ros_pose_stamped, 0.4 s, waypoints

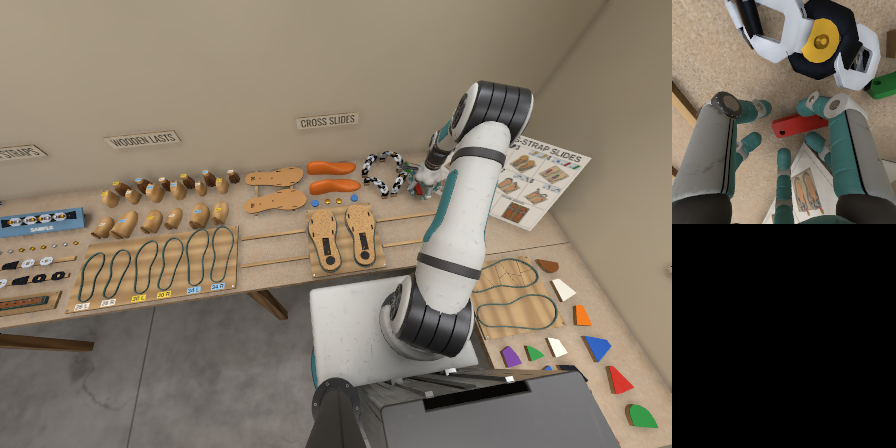R 581 -264 29, 0 0 -100, 27 -96 0, 56, tips 0 -36 147, 35 -11 147, 21 29 147, -22 30 146, -35 -11 146. Base. Camera 8 175 862, 48 -7 -87, -15 -99 0
pose: {position: {x: 0.5812, y: -0.2642, z: 0.0290}, orientation: {x: -0.990, y: -0.138, z: 0.000, w: 0.002}}
gripper: {position: 0.0564}
thumb: {thumb_x: 0.0000, thumb_y: -0.0360, thumb_z: 0.1465}
index: {index_x: 0.0347, index_y: -0.0114, index_z: 0.1466}
middle: {middle_x: 0.0209, middle_y: 0.0292, middle_z: 0.1467}
ring: {ring_x: -0.0216, ring_y: 0.0298, ring_z: 0.1465}
little: {little_x: -0.0349, little_y: -0.0112, little_z: 0.1464}
base: {forward: 0.0000, left: 0.0000, turn_left: 0.000}

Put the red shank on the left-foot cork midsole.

pose: {position: {x: 0.5820, y: -0.2642, z: 0.0217}, orientation: {x: -0.990, y: -0.138, z: -0.001, w: 0.002}}
gripper: {position: 0.0416}
thumb: {thumb_x: 0.0000, thumb_y: -0.0277, thumb_z: 0.1465}
index: {index_x: 0.0267, index_y: -0.0087, index_z: 0.1466}
middle: {middle_x: 0.0162, middle_y: 0.0229, middle_z: 0.1467}
ring: {ring_x: -0.0168, ring_y: 0.0234, ring_z: 0.1465}
little: {little_x: -0.0286, little_y: -0.0094, little_z: 0.1464}
